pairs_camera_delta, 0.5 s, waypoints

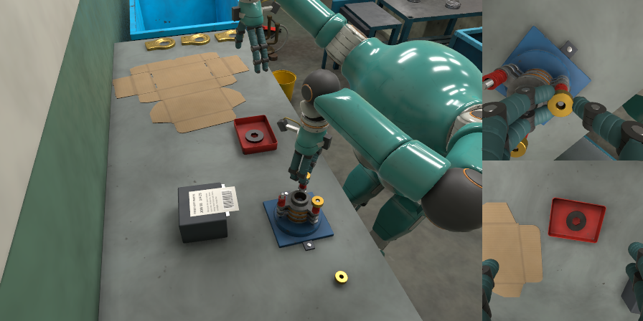R 23 -292 936, 1 72 70, 41 63 -66, 126, tips 0 -75 146, 12 74 147, -12 74 147. L 154 31 815, 0 72 69, 59 -56 58, 16, tips 0 17 145, 12 -16 146, -12 -17 146. Base. Camera 715, -1 -72 -70

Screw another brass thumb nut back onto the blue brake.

R: position x=+0 y=+0 z=+0 | L: position x=+1 y=+2 z=-2 rotation rx=+0.1 ry=+49.2 rz=+47.0 grip=-13 thumb thumb_x=+0 thumb_y=-1 thumb_z=+0 index index_x=+0 index_y=+0 index_z=+1 middle middle_x=+0 middle_y=+0 middle_z=+1 | base forward=+0 left=+0 turn_left=+0.0
